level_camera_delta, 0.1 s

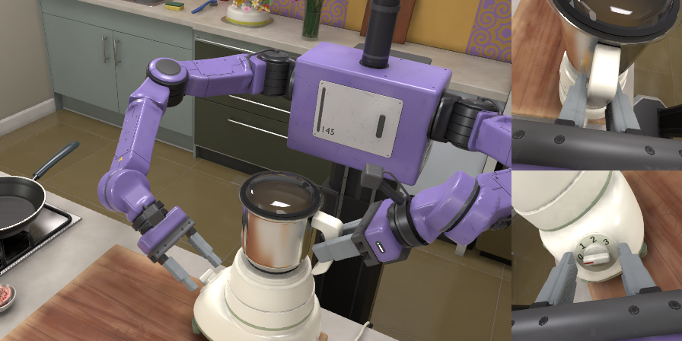R -54 663 709, 73 56 -39, -62 32 -71, 52. L 141 499 605, -68 64 36, 47 0 88, 26. Camera 806, 3 52 85, 100 -7 0

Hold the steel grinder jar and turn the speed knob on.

R502502498500500500500 L500500500500500500474
